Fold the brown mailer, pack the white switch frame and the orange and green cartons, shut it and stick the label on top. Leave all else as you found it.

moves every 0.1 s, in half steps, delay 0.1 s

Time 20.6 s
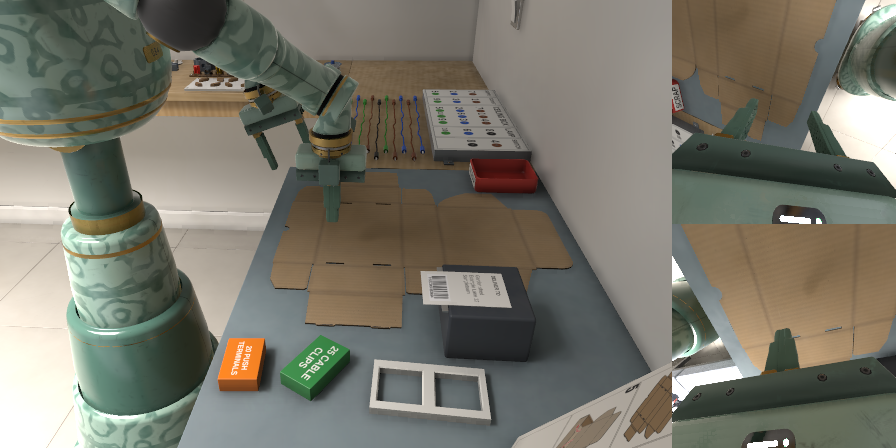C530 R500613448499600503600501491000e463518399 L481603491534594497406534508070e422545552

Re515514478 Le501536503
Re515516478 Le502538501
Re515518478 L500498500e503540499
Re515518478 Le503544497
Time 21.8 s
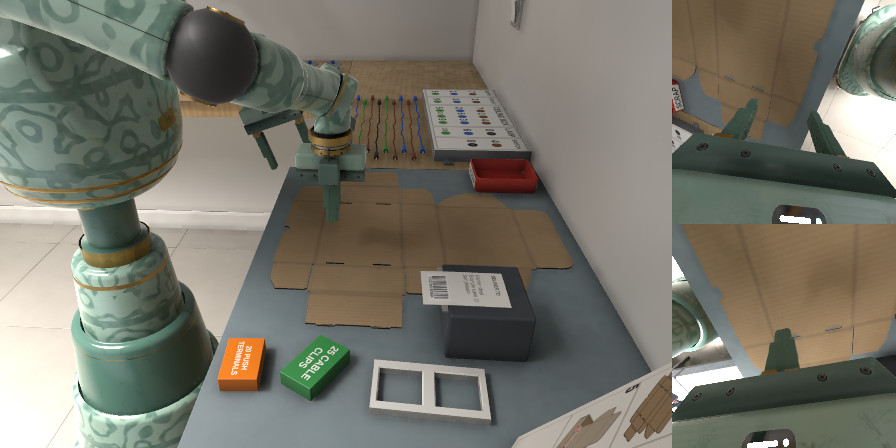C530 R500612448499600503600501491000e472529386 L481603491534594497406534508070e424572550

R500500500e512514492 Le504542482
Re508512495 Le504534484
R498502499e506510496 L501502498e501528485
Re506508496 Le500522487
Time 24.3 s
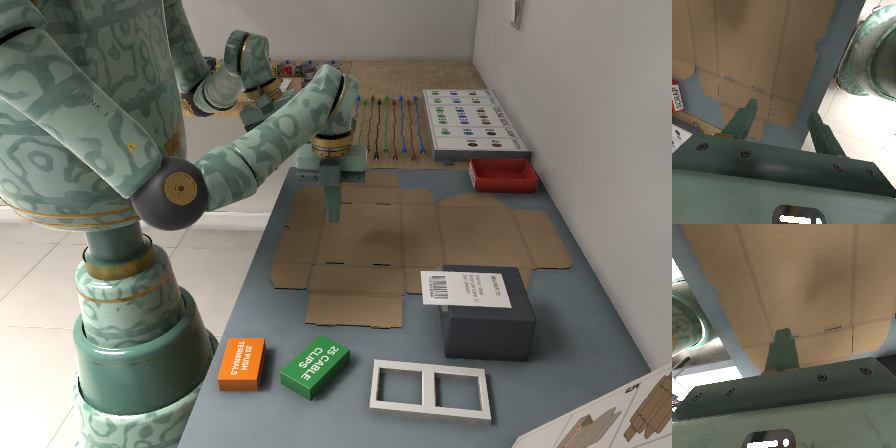C530 R500613448499600503600501491000e451572395 L481603490534594497406534508070e425585544

R497500501498500499500
hold
hold
R534516513 L494508498
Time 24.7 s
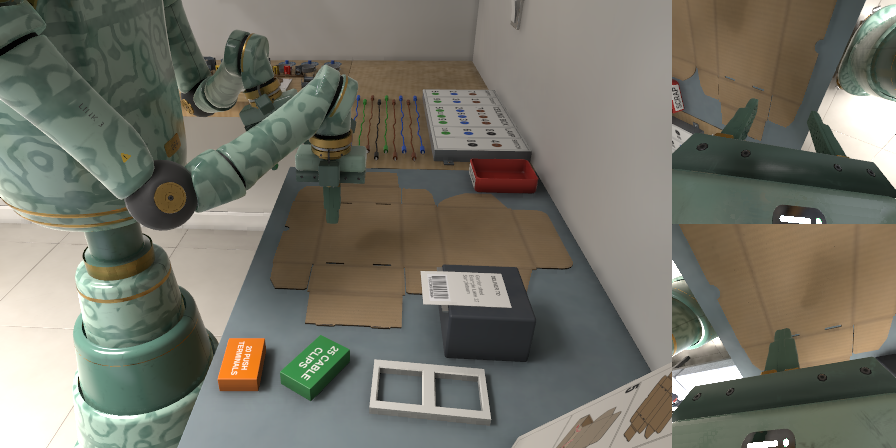C530 R500613448499600502600501491000e446577403 L481603490534594497406534508070e425585544

R566534525498500499500 L488514498
R574544526496500499500 L487520500
R564548522497498497500 L486522497
R542550514 L482522496
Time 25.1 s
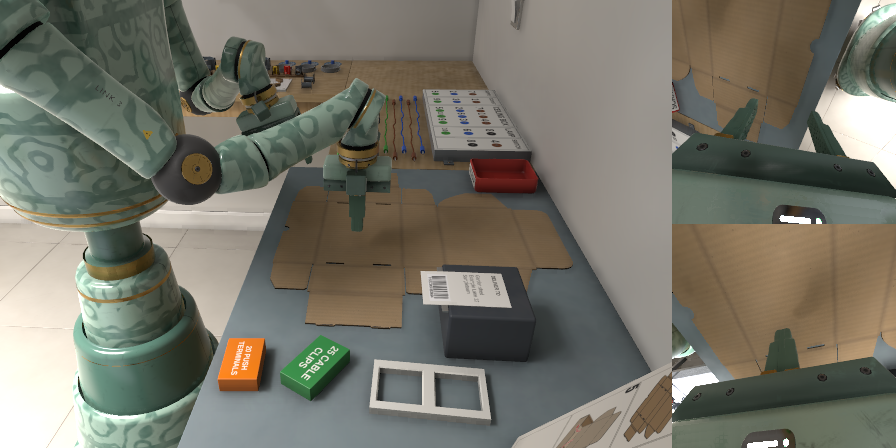C530 R510620452499600500600501491000e454570408 L480606490534594497406534508070e424585546

R521546506 L481522495
R507532503 L482522496
R503520503 L484522496
R499512502 L484522496
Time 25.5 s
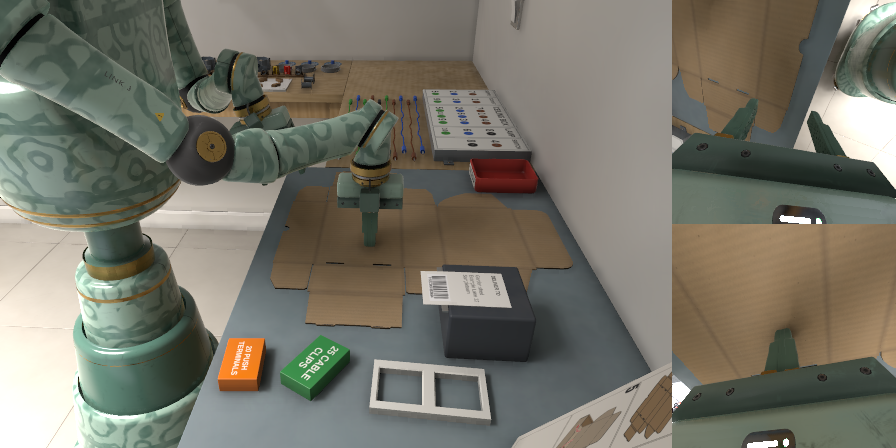C530 R516629454500600500600500492000e458565412 L476611489534594497406534508070e422584548

R494512500 L486522497
R480512501 L489520496
R463512503 L487518495
R449512504 L486516497
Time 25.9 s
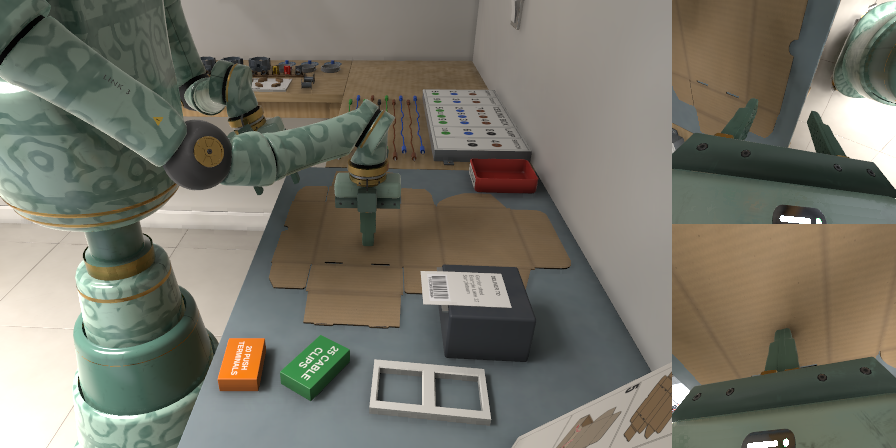C530 R515629454501600500600499491000e457566411 L473616488534594497406534508070e420584550

R447512504 L488516498
R450512503 L490514498
R450514503 L490512498
R450514503 L491510496
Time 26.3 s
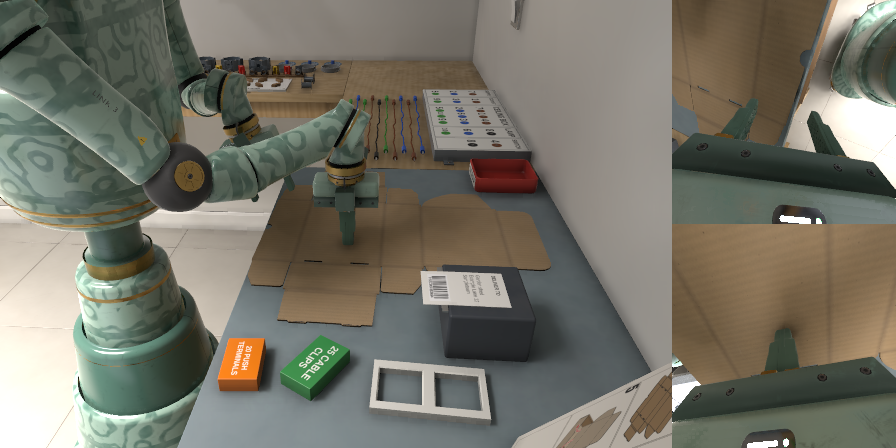C530 R506629455501600500600499491000e450573408 L471619487534594497406534508070e419583551

R452514501 L493510497
R468514501
hold
L500500500
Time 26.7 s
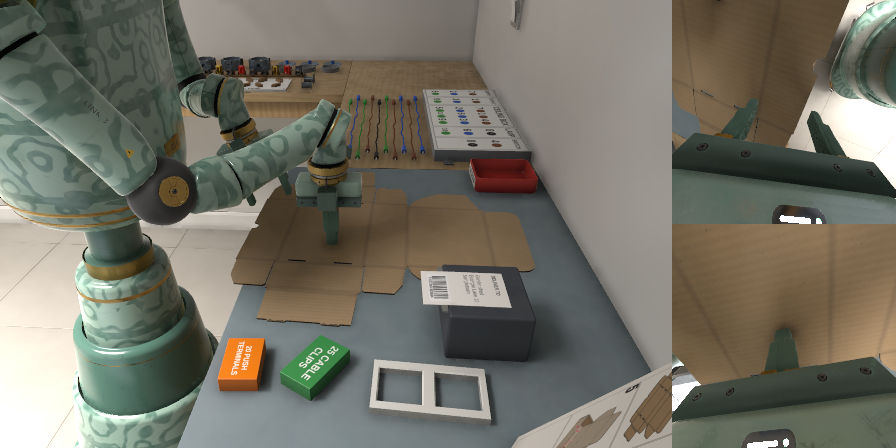C530 R499629456502600500600498491000e445577407 L469621487534594497406534508070e418583552

hold
L500502500500502500500
L505514504500504500500
L510528508500506500500
L509532510500506500500
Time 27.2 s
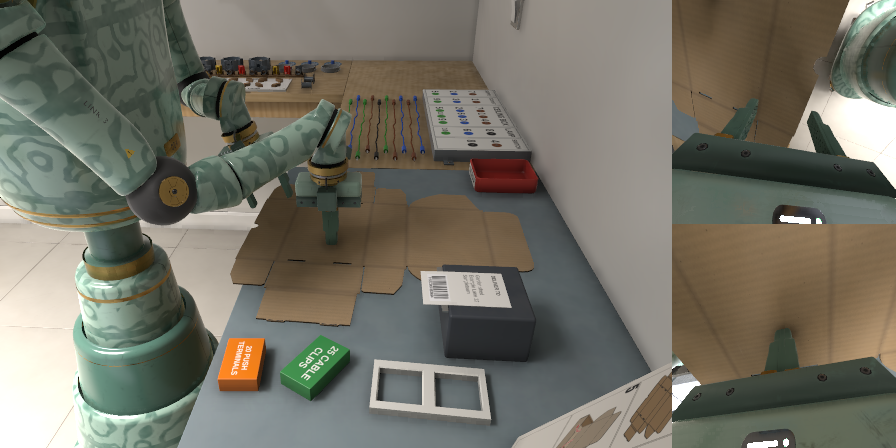C530 R499629456501600500600499491000e445577407 L470623487534594497406534510070e418583553

L508528507500506500500
L514516503
L517502500
L513490499
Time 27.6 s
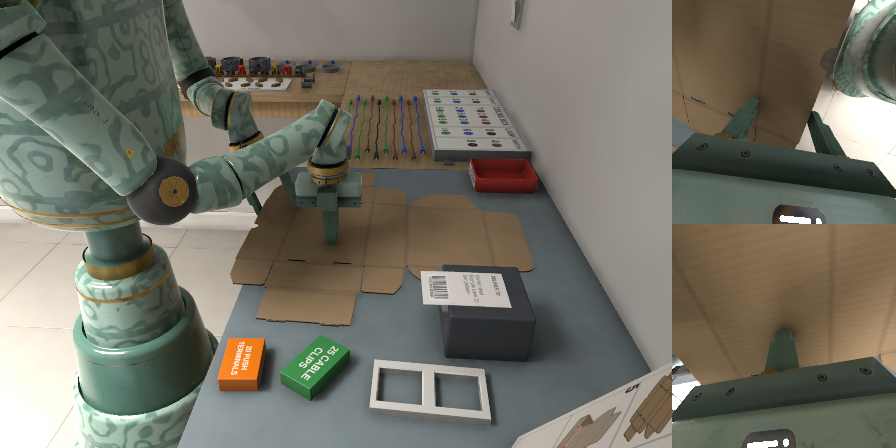C530 R499629456501600500600499491000e445577407 L473628489534594496407534513070e421581556

L509480499
L511470498
L514464497499500497493
L517462496
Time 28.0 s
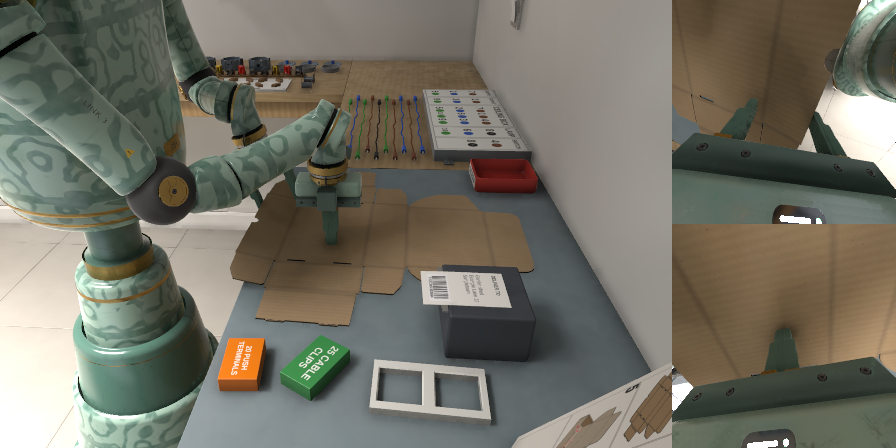C530 R499629456501600500600499491000e445577407 L474624489533594496407533513071e422581555

L519464494498498499482
L524468494499498502500
L526476493502498507484
L530486494503498516500
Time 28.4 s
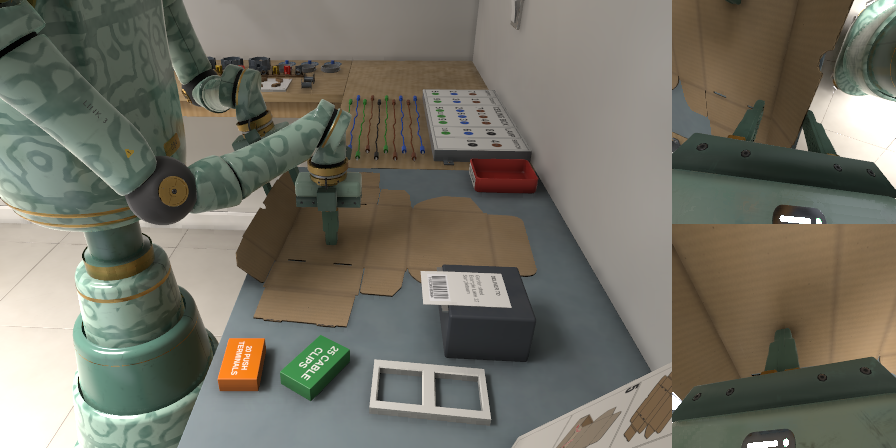C530 R499629455501600500600499491000e445577407 L477617488531595496406532513041e424582552

L534496496502500522485
L531506497503500527500
L523514496504498529486
L507516498505498527500
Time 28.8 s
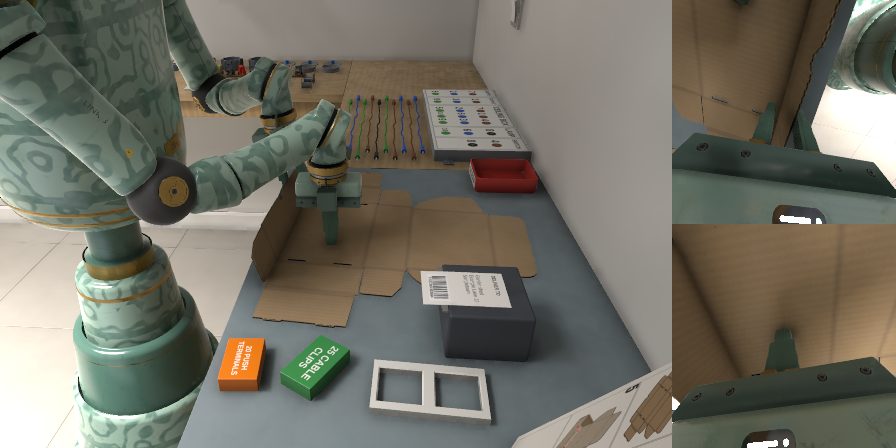C530 R499629455501600500600499491000e445577407 L482617487517599497402517514024e431584545

L493514502504500523500
L493508502501500513500
hold
hold
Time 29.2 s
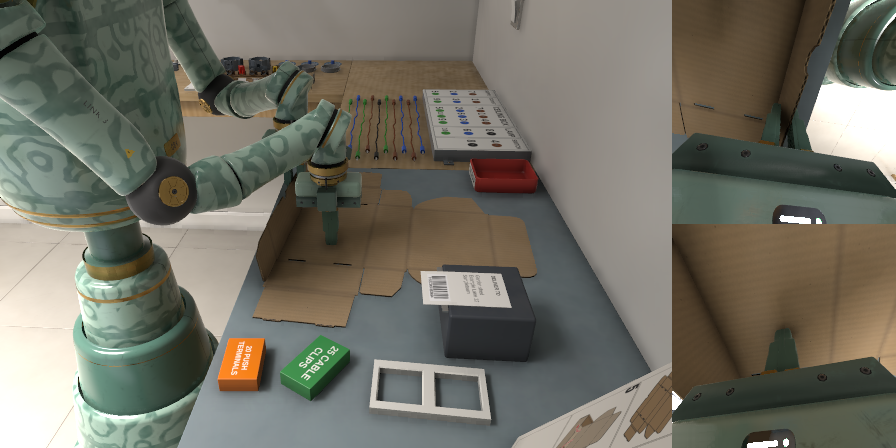C530 R499629455501600500600499491000e445577407 L482620487500600499401500513011e436583541

L502500501502500501489
hold
hold
hold
R496508494500500500517
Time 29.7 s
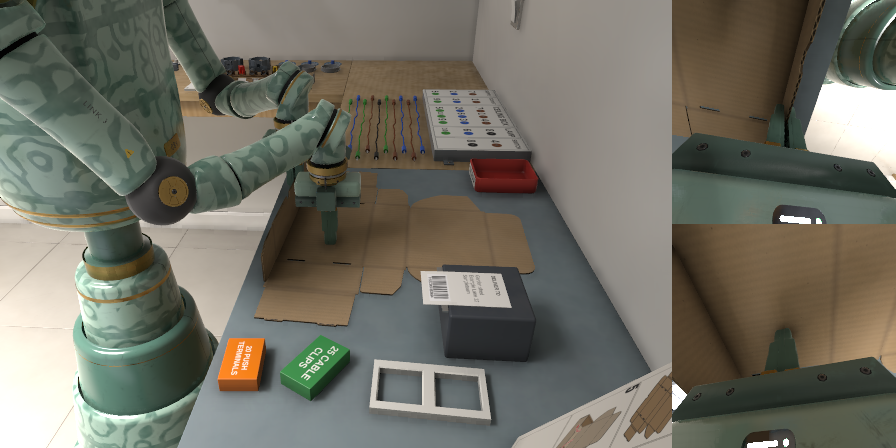C530 R498629456501600500600499492000e445577407 L482620487501600500401501514003e436583541

R493478480
R488448459499502502534
R480448433
R471472406500502500517
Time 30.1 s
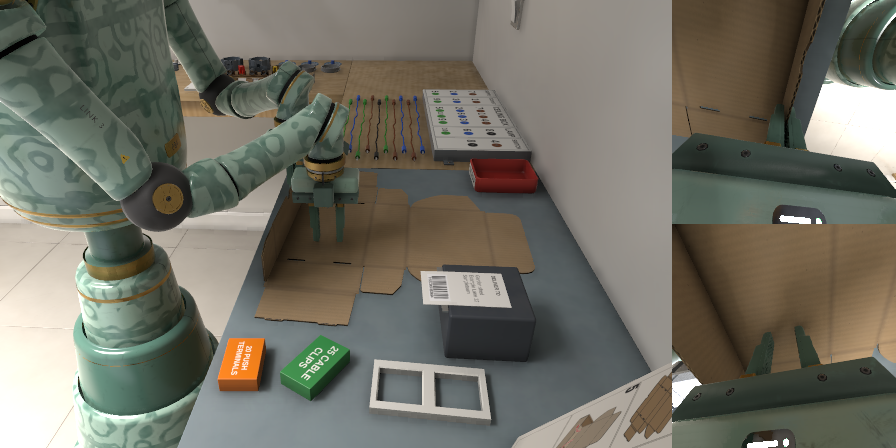C530 R497623452501600500600499491034e443579404 L482620487501600500401501514003e436583541

R469486394
R468488392497502501518
R464490397497504501500
R456492407
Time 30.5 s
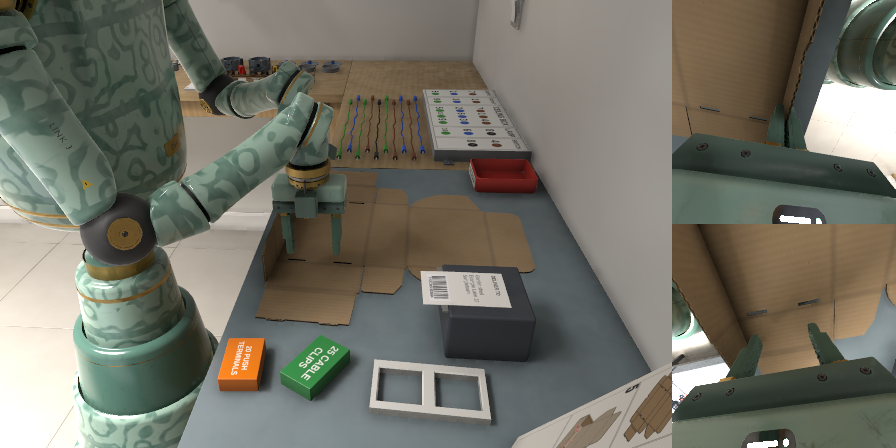C530 R492619433501600501599499490065e434583389 L482620487501600500401501514002e436583541

R437494451e459494422
R425496500499502502500e479486432
R458500544e508492484
R503500565501502503500
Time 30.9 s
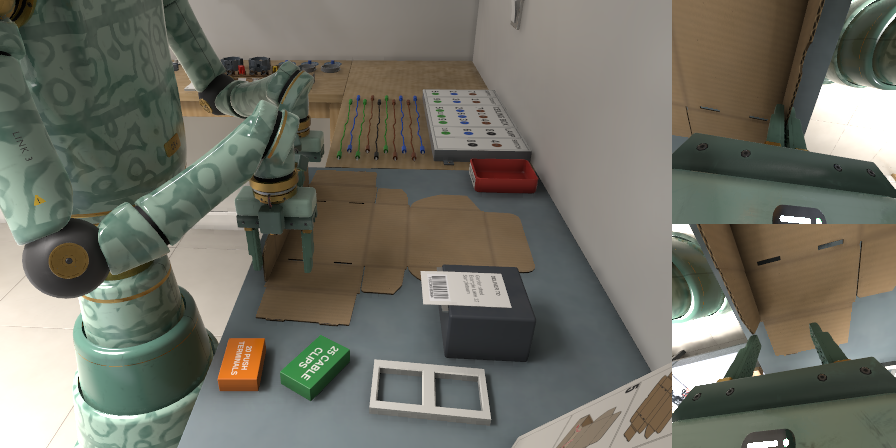C530 R479618420501600500599499488069e426582374 L482620487500600500401501513002e436583541

R534500545
R543500510
R546498496
R548498503
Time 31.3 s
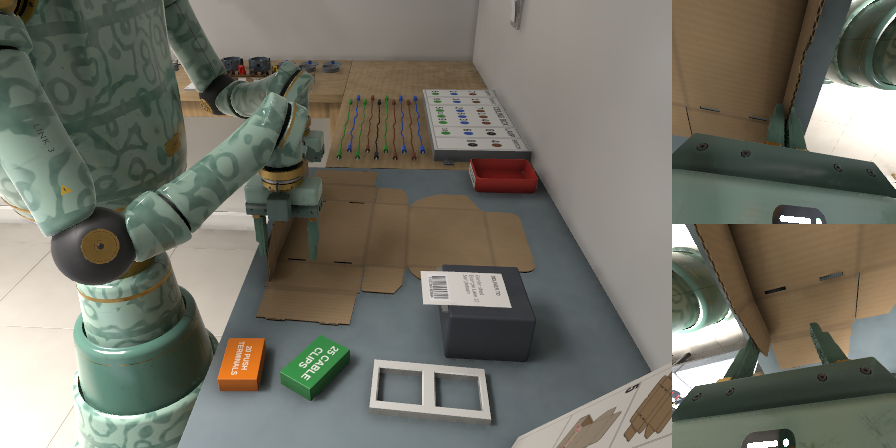C530 R483618428500600500599500487069e433581379 L482620488501600500401501513002e436583541

R549498518
R546498530
R538498540e530492545
R527498548
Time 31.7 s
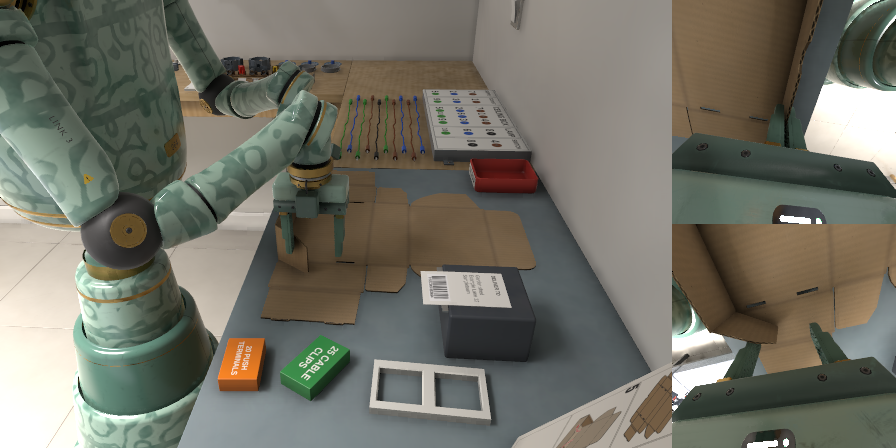C530 R492618430500600500599500487069e440578385 L482620487501600500401501512002e436583541

R514498552
R504498553
R489500551
R478500547
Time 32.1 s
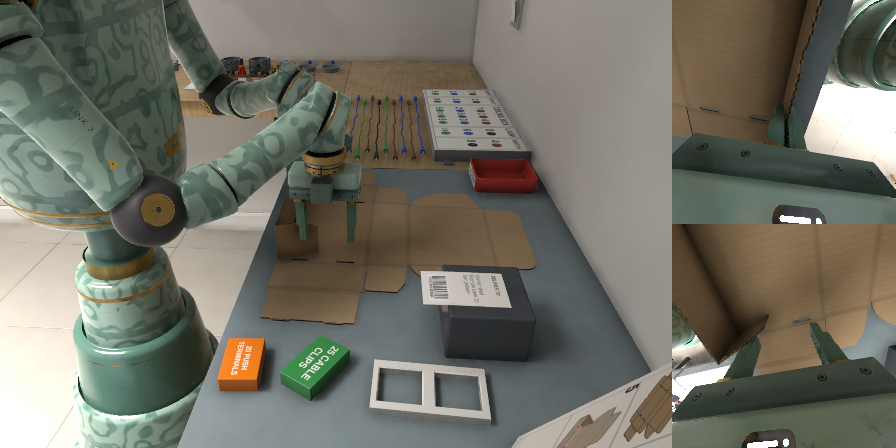C530 R497618442500600500599500487069e445577395 L482620487501600500401501513002e436583541

R471500538
R473500526
R484498515
R494498504
